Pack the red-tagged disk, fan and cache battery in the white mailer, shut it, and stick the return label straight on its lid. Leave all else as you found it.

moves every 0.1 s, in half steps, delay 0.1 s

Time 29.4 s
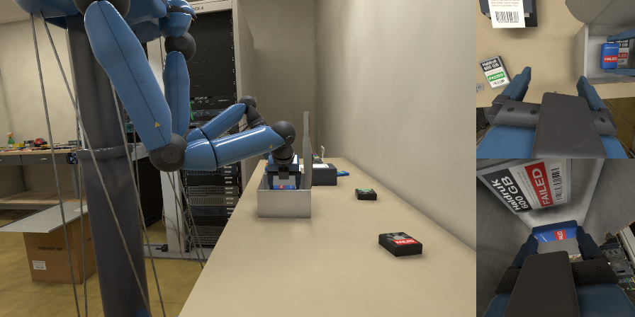C509 R536565470509583555401500517078e456518409 L532541512539591485463500407094e439522503

R505536507500500500512
R503520503
R500506500
hold
hold
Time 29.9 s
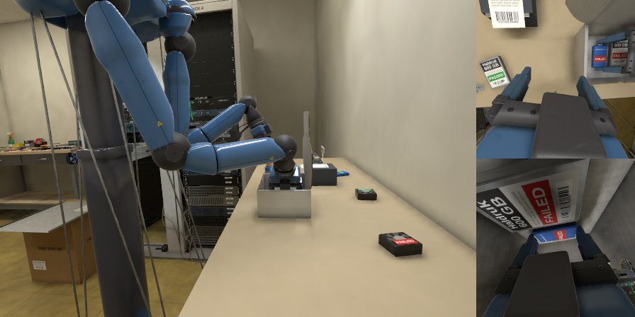C509 R537572471509583555401500517083e457518410 L532541512539591485463500407094e439522503

hold
hold
hold
R498474496
R494446492
R491420486
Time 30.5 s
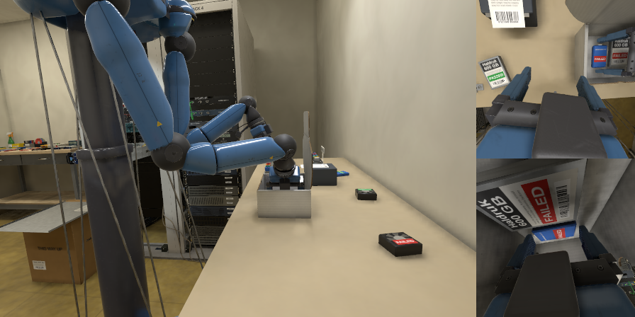C509 R537568471510583555402500517090e456518409 L532541512539591485463500407094e439522503

R489406482500500500494
R487400472500498497500
R483404461499494492500
R481414440496488483500
R480424423493484475500
